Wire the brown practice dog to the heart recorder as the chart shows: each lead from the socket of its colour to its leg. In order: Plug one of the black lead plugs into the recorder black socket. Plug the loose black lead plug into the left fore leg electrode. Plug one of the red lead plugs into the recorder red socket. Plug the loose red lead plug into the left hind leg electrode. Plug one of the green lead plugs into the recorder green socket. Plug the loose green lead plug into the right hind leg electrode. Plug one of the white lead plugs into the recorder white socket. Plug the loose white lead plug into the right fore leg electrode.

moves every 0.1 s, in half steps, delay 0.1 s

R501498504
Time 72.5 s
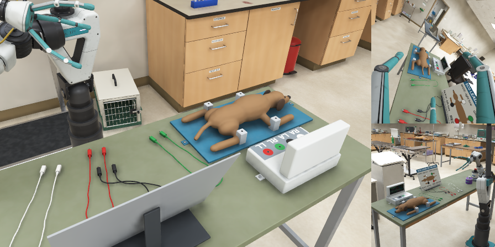C536 R427586471593533514520486403175t500404700i583548700m417548700e317633431

B504501506
B514505520
B526509537
B536514551
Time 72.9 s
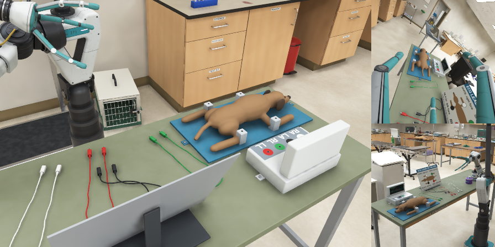C536 R440586470592533522527487405175t500404700i583548700m417548700e329633424

B541516559
B541516559
B536513552
R495494506 B527509538
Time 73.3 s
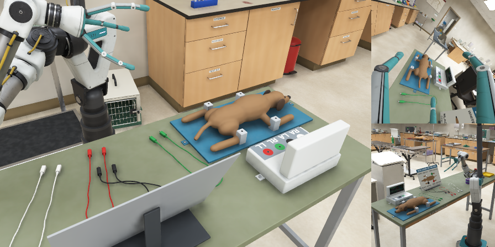C536 R469586473588533535541487410175t500404700i583548700m417548700e370632409

B514504520
hold
hold
hold
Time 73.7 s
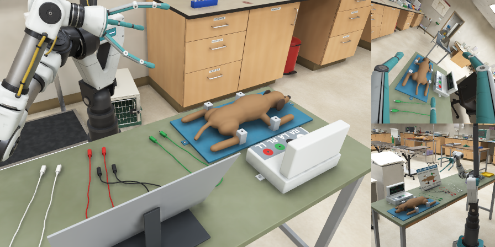C536 R474586474586533538544486411175t500404700i583548700m417548700e377633407

hold
hold
hold
hold
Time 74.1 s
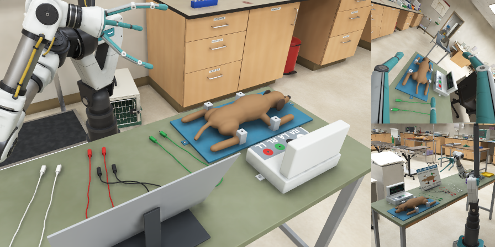C536 R474586474586533538544487411175t500404700i583548700m417548700e378633407

hold
hold
R484500482510502512500t500501500i499500500m501500500
R469504459522504525500t500507500i494497500m506497500
R454510436533506541500t500512500i490494500m510494500
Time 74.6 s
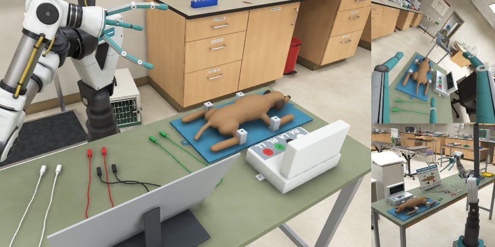C536 R473586473586534539544490411175t500405700i582548700m418548700e376633407

R450514427539508549500t500511500i490494500m510494500
R449514425541510555500t500511500i491494500m509494500
R453514430542514559500t500511500i491495500m509494500
R456516434540516559500t500511500i491495500m509495500
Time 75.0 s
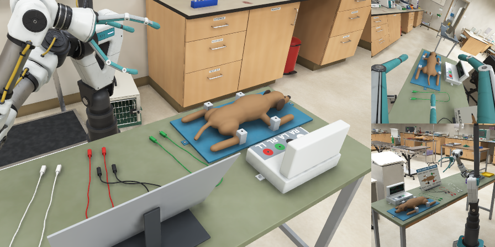C536 R465590461576547544539520410147t500420700i569540700m431540700e367629408

R459518437539518562500t500511500i490495500m510495500
R460520441535522563500t500511500i490495500m510495500
R462520442533524563500t500511500i491494500m510495500
R464522446530526562500t500511500i491494500m510494500
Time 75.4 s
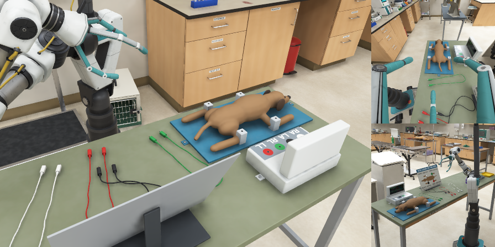C536 R458594451562562548518549415118t500435700i557533700m443533700e363621408

R466524447529528563500t500511500i490494500m510494500
R469528449525530564500t500511500i490494500m510494500
R469530451521530565500t500511500i490494500m510494500e511472495
R470534453519532565500t500512500i490494500m510494500e503466497
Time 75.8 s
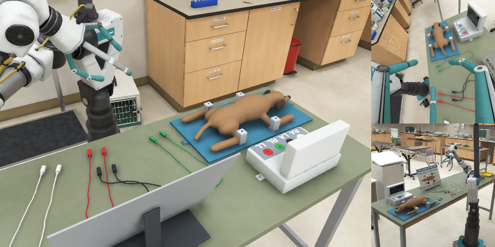C536 R451599442546573551486562423090t500449700i545526700m456526700e365617407

R470536454516534564500t500512500i490494500m510494500e494462500
R473536458511534561500t500512500i489494500m510494500e496464499
R476538461508532556500t500512500i489494500m511494500e485454504
R480538466505530553500t500513500i489494500m511494500e475444507
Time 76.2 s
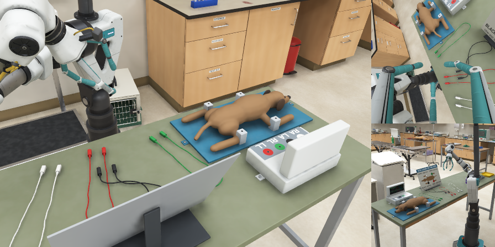C536 R446606434528581551452558434060t500465700i532518700m468519700e365610407

R480540468504530549500t500513500i489494500m511494500
R479544471504530549500t500506500i489494500m511494500
R481552470502530549500t500506500i495497500m505497500
R483558470499532552500t500502500
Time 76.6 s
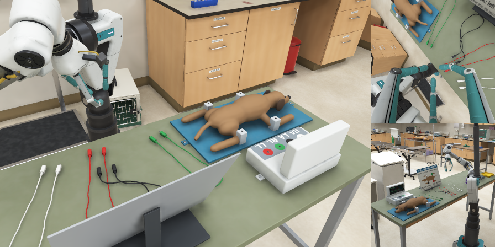C536 R442613428513586550428542445030t500478700i519511700m482511700e362602408

R479570471495536556500t500511497i489494496m511493496e485438515
R481584472492538559500t500502499i498499499m502499499e496446509
R483594476490536553500t500499500e500464506
R486598481491528542500i504502502m495503502e506490500
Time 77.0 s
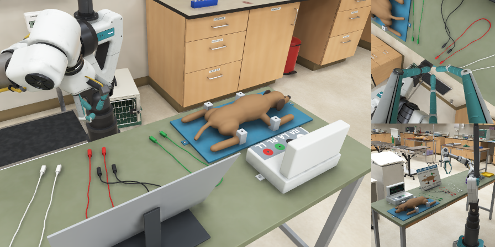C536 R438625423495588547410516461017t500485698i513508698m488507698e361593409

R490594486493518527500m498501501
R492584494496510516500
R495562497
hold
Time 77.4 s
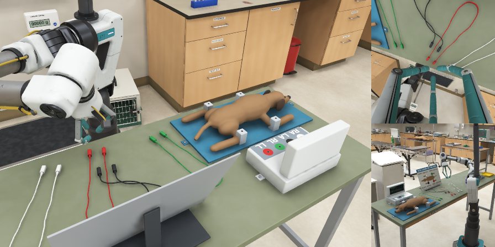C536 R436640420486588545405500470024t500482699i516509700m484509699e361595409

R499514502
hold
hold
hold
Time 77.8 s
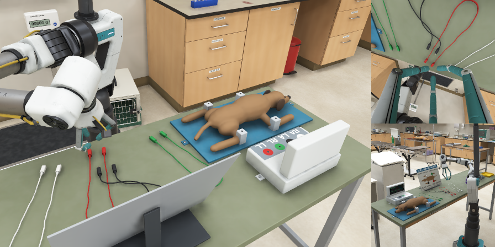C536 R436643420486588545404500470024t500482699i516509700m484509699e361596409

hold
hold
hold
R500494506
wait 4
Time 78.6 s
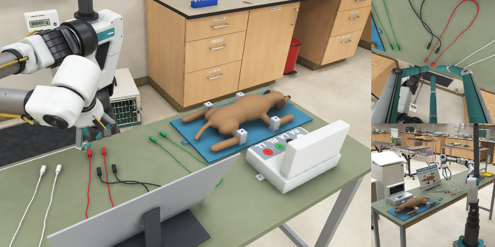C536 R436643421486588545404500470024t500482699i516509700m484509699e361596409

R496532516t500496500i504502500m497502500
R491570528
R485606535i503502500
R483624536
R486620531499498498500
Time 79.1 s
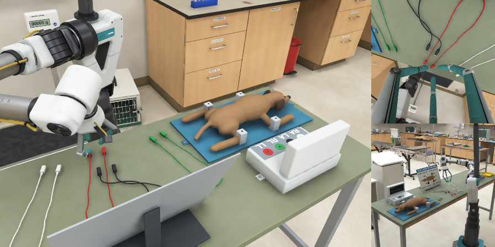C536 R434657425486588545405500470032t500478699i519511700m481511699e357600409

R491604526
R494568516
R496536509
hold
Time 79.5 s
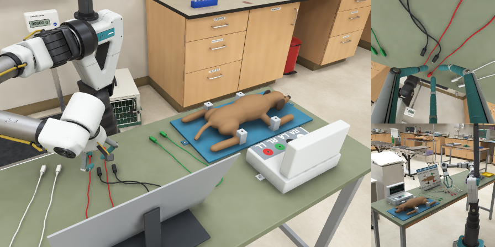C536 R433670427486588545405500469032t500478699i519511700m481511699e355604410

hold
hold
hold
R499526502498498501500e503496497
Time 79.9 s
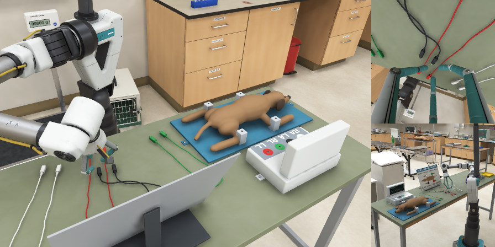C536 R433671427486588545405500470032t500478699i519511700m481511699e355604410

R501554502
R501566502
R501560502500498500500
R499544502
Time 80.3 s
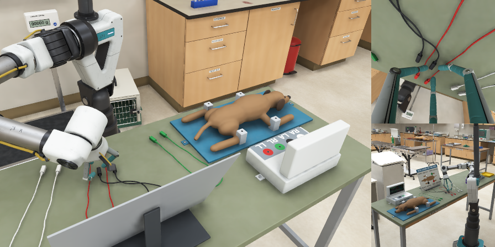C536 R433680427485588544405500468032t500478699i519511700m481511699e356605409

R499528504
R499516504
Ri507501503
Rt500504500i503498503m504497500
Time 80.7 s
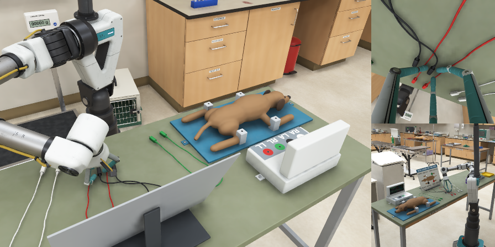C536 R433683427485588544405500468026t500478699i510509696m481511699e356605409

Ri503498503
Rt500504500m504497500
Rt500504500i503499503m504498500
Rt500504500i503498503m504498500
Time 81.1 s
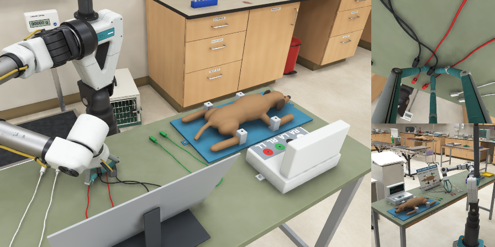C536 R433683427485588544405500468017t500482699i507507697m486508699e356605409

Rt500504500i503498503m504498500
R497504503t500499500i506500502m504498500
Rt500499500m504498500
Ri507501502m504497500
Rt500501500i504500502m501499500
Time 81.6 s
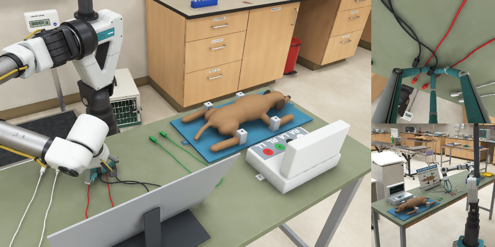C536 R433683427485588544405500468012t500482699i506506697m491506700e356605409

Rt500511496i492493497m512492494
Rt500522492i479485490m525485487
Rt500529488i471481483m532481481
Ri473481484m528481483
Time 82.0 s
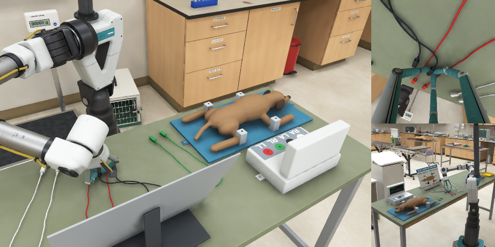C536 R433683427485588545405501468006t500485698i503505696m495505698e356605409

hold
Rt500526490m527480484
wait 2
R510474505
R523446508498500499500
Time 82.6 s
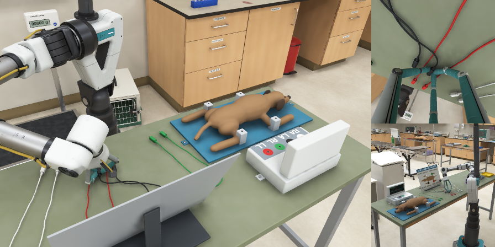C536 R433683427485588545405500468005t500485698i503505696m495504698e356605409

R548410513495498491500t500523491i478482487m523482486
R568388520491494482500t500518494i484485491m517485491
R590380524488490472500i484487492m520487490
R606382530484488467500e542454494
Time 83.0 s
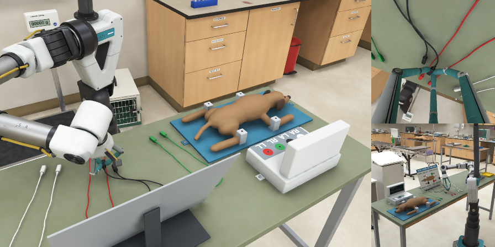C536 R443668429491591541406506466005t500485698i503505696m495504698e360601408

R620392532481484464500
R628402534478484461500t500519493i482486490m522486488
R635414536475482457500t500518494i483487491m520487489
R640422537473482456500t500519493i482486490m522486488
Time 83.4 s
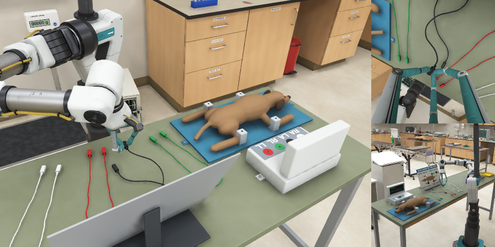C536 R464653433507595530413521456005t500485698i503505697m495504698e370593407

R644430537468480455500t500522492i478484488m525484486e564456498
R647438541466480454500t500525491i475482486m528482484e570452503
R649446540464478454500t500526490i474481484m530481482e574454506
R652452542462478455500t500523492i477483487m527483485e578454509
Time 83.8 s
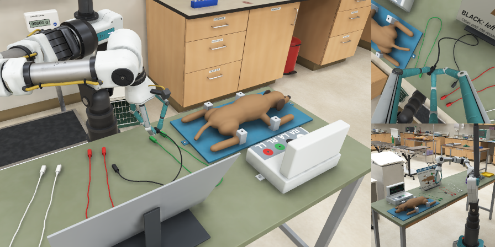C536 R488643438528595515425532442005t500485698i502505696m495504698e382585407

R653460541458480456500t500526490i474481484m530481482
R653466541456480456500
R656472542455480459500
R656476542453482461500
